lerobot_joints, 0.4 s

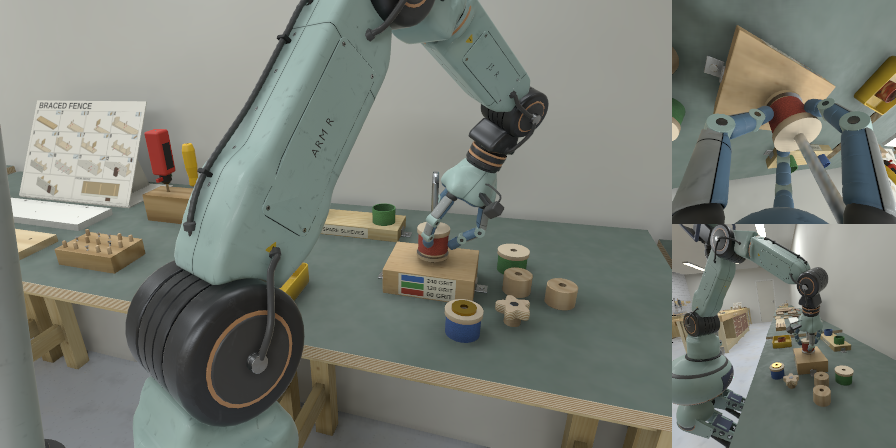R joints 26 24 91 28 68 -130, 457 -130 100, 0 39 -92, 0 92 39, 47, tips 0 -23 147, 31 16 148, -32 17 149. Torso joints 167. Base. Camera -312 -226 458, 86 33 -40, 34 -94 -5
{"j1.pos": 26.2, "j2.pos": 24.3, "j3.pos": 91.2, "j4.pos": 27.5, "j5.pos": 68.1, "j6.pos": -129.6, "grip.pos": 33, "thumb_x.pos": 0.0, "thumb_y.pos": -22.6, "thumb_z.pos": 146.5, "index_x.pos": 31.4, "index_y.pos": 16.5, "index_z.pos": 148.2, "middle_x.pos": -31.9, "middle_y.pos": 17.3, "middle_z.pos": 148.6, "t1.pos": 167.1, "forward.pos": 0.0, "left.pos": 0.0, "turn_left.pos": 0.0}

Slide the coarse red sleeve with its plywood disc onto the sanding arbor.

{"j1.pos": 26.2, "j2.pos": 24.6, "j3.pos": 91.5, "j4.pos": 27.6, "j5.pos": 67.5, "j6.pos": -129.8, "grip.pos": 23, "thumb_x.pos": 0.0, "thumb_y.pos": -20.6, "thumb_z.pos": 145.9, "index_x.pos": 23.2, "index_y.pos": 14.4, "index_z.pos": 146.3, "middle_x.pos": -23.3, "middle_y.pos": 14.6, "middle_z.pos": 147.0, "t1.pos": 167.1, "forward.pos": 0.0, "left.pos": 0.0, "turn_left.pos": 0.0}
